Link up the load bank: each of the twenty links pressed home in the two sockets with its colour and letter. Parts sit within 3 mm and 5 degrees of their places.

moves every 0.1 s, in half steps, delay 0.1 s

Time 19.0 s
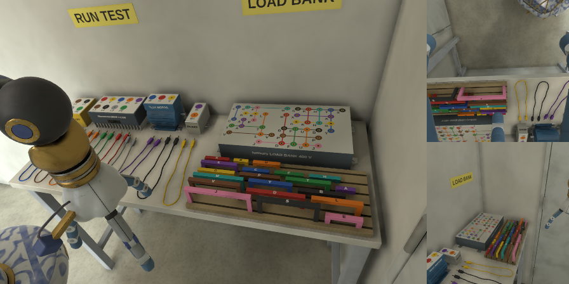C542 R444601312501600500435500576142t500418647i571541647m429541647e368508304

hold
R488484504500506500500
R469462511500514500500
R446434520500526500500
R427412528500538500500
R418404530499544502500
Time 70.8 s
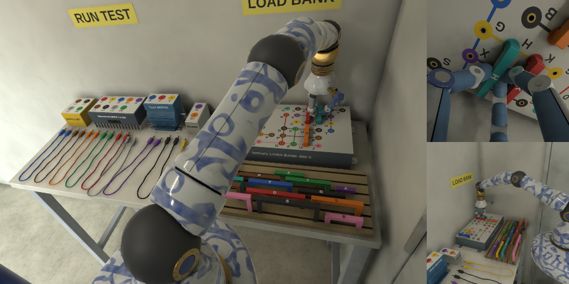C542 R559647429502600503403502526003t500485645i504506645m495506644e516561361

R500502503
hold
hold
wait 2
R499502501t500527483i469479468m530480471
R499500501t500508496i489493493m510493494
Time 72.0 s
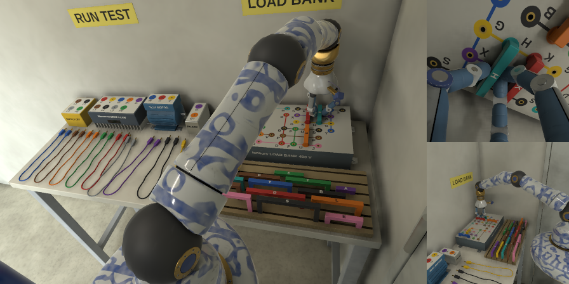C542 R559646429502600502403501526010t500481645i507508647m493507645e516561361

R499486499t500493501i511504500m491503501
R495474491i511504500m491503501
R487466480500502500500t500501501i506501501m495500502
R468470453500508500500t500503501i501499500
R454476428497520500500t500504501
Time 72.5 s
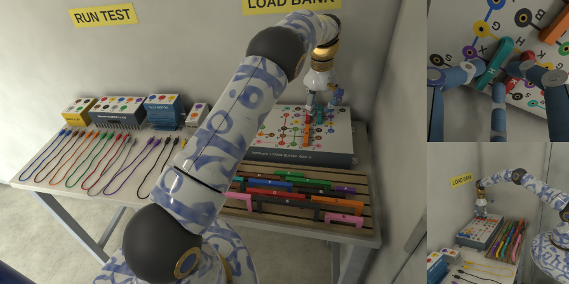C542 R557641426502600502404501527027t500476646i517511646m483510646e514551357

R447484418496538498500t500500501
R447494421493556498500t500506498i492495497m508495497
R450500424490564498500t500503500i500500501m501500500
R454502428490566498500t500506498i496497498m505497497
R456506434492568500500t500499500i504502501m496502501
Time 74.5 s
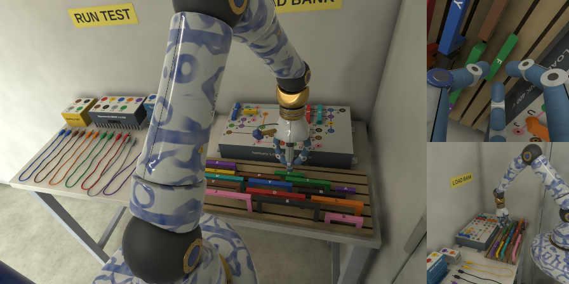C542 R529650382497599485529516595022t500481646i517509646m484509646e494528350

R500542500
R500528500t500503500i499499500m502499500
R501516501t500505500i497498500m504498500
R501508504t500499500
Rt500499500i496498501m504497500
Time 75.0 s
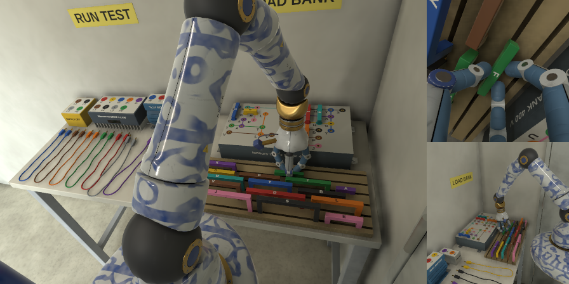C542 R529657382497599485528515595018t500482647i515508646m486508647e496532353

Ri496498500m504497500
R500502500i496498500m504497500
Ri495497500m502498500
R500500500m500500499
Ri495497500
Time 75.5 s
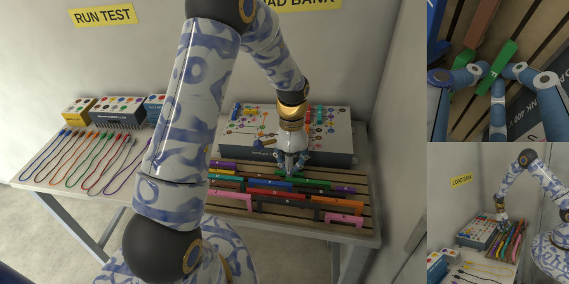C542 R529658382497599486528515595013t500480647i510506647m490506647e496532353

Ri494496499
Rt500502499i496497499
R500494500t500517491i480488485m519489488
R500486500t500532480i466479465m534480470
R500476500t500540470i460475448m540476454
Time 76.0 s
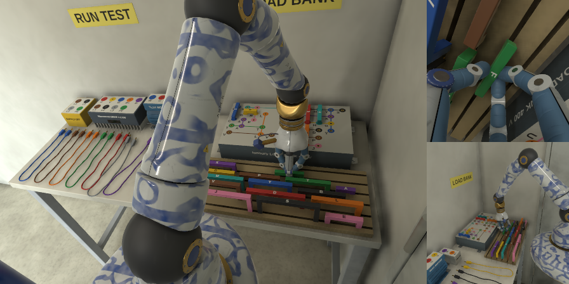C542 R529656382497599486528515595005t500482646i504505646m494505644e496531352

R501468501i462476451
R501454504500498500500t500537472m537477456
R502440509500490500500i462475451
R503440519501468501500
R506446530501448501500
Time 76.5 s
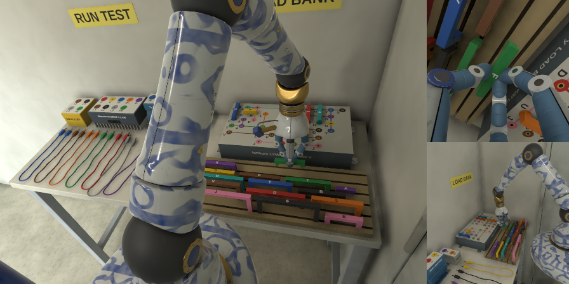C542 R530644385498599486518514597004t500484645i504505645m495505644e493526347

R510458537501438501500
R509470540503436503500
R509480543503434503500
R511488544504434502500
R511492544504436502500
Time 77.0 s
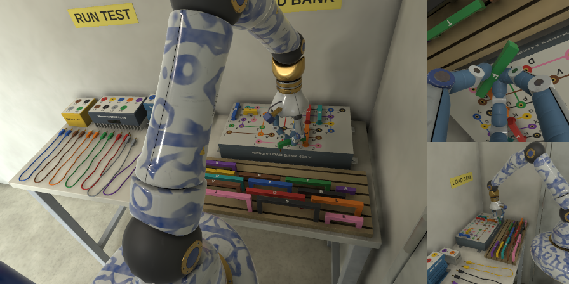C542 R532636395504599489460512591004t500484645i504505645m495505644e494526347

R512496543504436502500
R511500542504436502500
R510506537506436503500
R510510534506434503500
R510514529504438502500
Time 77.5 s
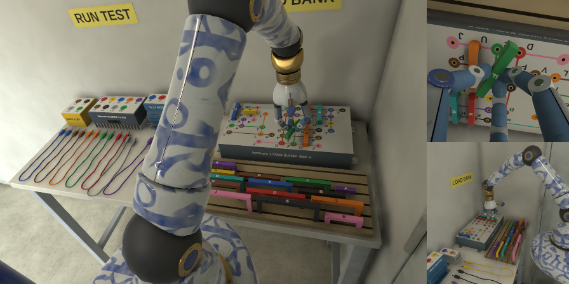C542 R535637406506600495415508552004t500484645i504505645m495505644e500530348

R506518519503452500500
R504522510501466501500
R503514503501482501500
hold
R499500499
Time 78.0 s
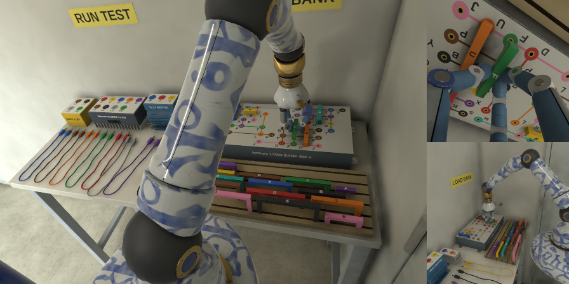C542 R536641409506600498404507527004t500484645i504505645m495505644e503533349

hold
hold
R500502500503500506500
R499504499502498511500
R499506499502498509500
R500506500501500504500
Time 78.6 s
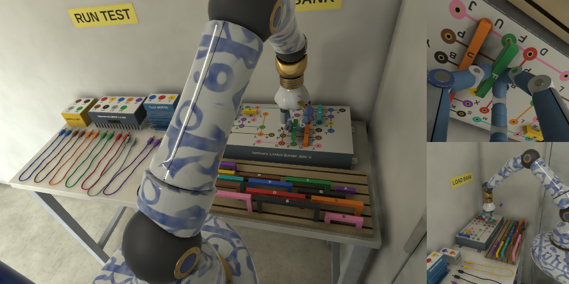C542 R536642409502600499404502527004t500484645i504505645m495505644e506533348

R500506500
R500508500
R500510500
R500510500
R500512500
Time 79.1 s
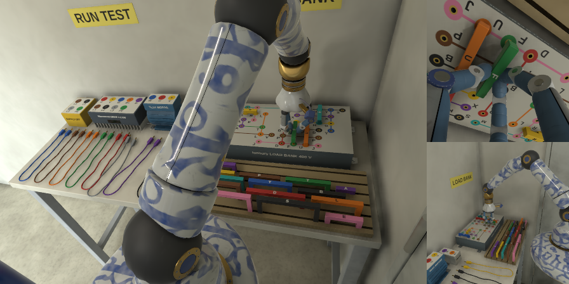C542 R536644409501600500404501527004t500484645i504505645m495505644e507535349

R500516500
R500518500
R500518500
R500520500
R499524501
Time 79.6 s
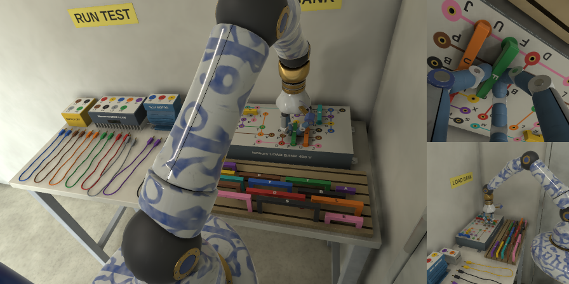C542 R536646409501600500404501527004t500485644i504505645m495506643e507535349

R497528500
R499530499
R501500501500500500500
R499500501m536477457
hold
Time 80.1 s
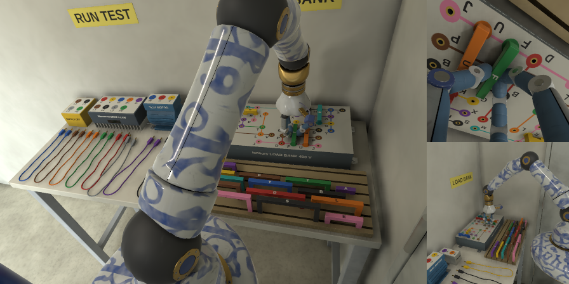C542 R536646409501600499404501527004t500485644i504506645m495506643e507536350

hold
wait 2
R497502500t500530480i466478463m532479467
R497500500t500512494i485490489m514491490
Rt500499500i500500501m500500501
Ri501501500m499501500
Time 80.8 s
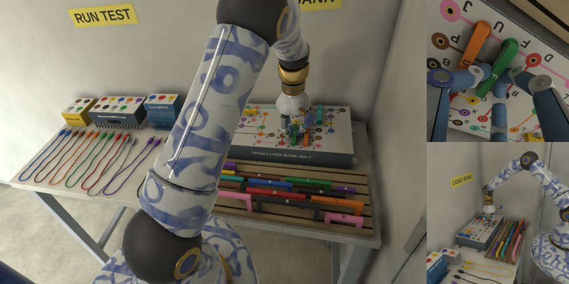C542 R536646409501600500404501527006t500482645i505506646m494506644e507535350

R500500500t500500499
Rt500500499i501501499m499501499
R500494500t500496500i504502499m495502500
R499486499t500494501i510504500m492503501
R502472496500502500500t500493501i511504500m491503502
R506462489499508501500t500500501i507501501m494501502
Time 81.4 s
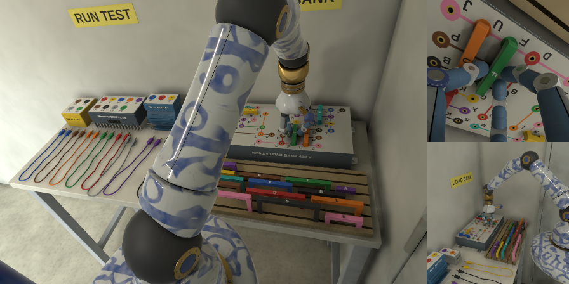C542 R536644409501600500404501527020t500477646i512509646m488509645e506534348

R517466471497530500500t500503501
R525476453494552497500
R533488441493562495500t500504500
R537500434493564495500t500505498i493496497m507496497
R542508430494564497500t500502500i499500500m500500501
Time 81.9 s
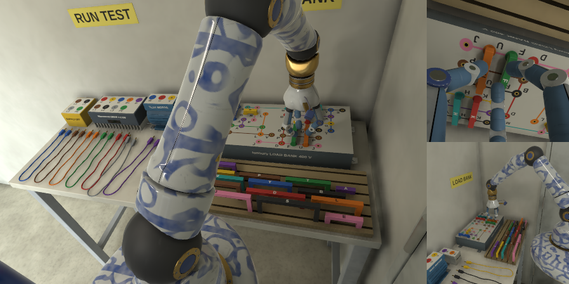C542 R542638398502600496421504561023t500480646i517510646m483509646e504529343

R542512427494564497500t500504499i494497498m506497498
R543516426493564495500t500499501i503502501m497502501
R543520426493564495500
R540522428492564497500
R539522432494564497500i502501501m498501501
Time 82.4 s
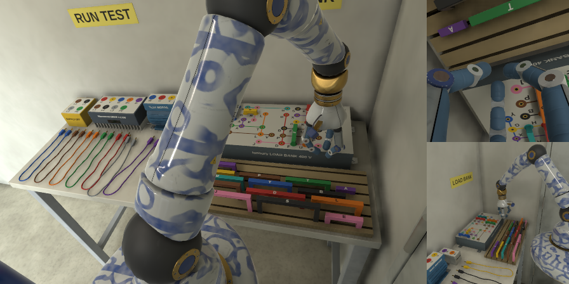C542 R553642378501599490469510595020t500481646i515509646m485509646e506528341

R534522439493564495500
R531524448493562495500
R523522463494552497500
R515520475496540498500
R506512489499522499500
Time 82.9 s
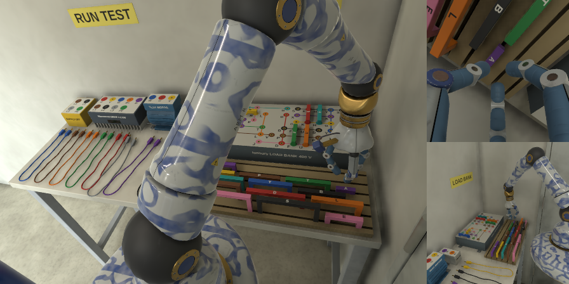C542 R561648364497599485523515596022t500481646i517510647m483510647e510532342

hold
R500500500
hold
R500504500
R499522499499500501500
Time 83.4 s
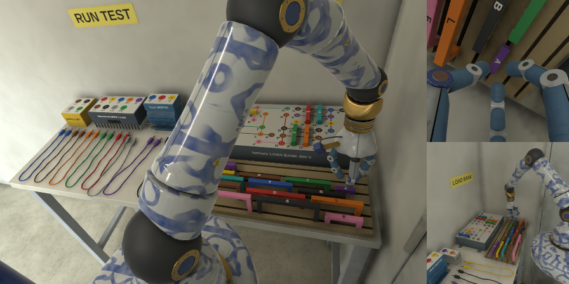C542 R561649363497599485529515595022t500481646i517510647m483510647e510532342

R499538499
R500540500497498500500
R501530501t500503500i498498500m503499500
R501516504t500505500i496497500m504498500
R501508504i496497500m505497500
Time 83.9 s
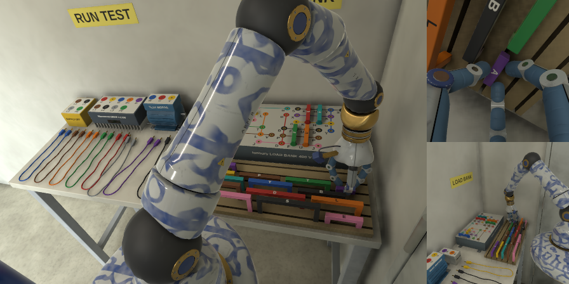C542 R561657363497599483528517595019t500483647i515509647m485509647e513537346

Rt500499500i495497500m505497500
Ri495497500m501499500
Rt500500499i495497499
Ri494497499
R500500500i494496499
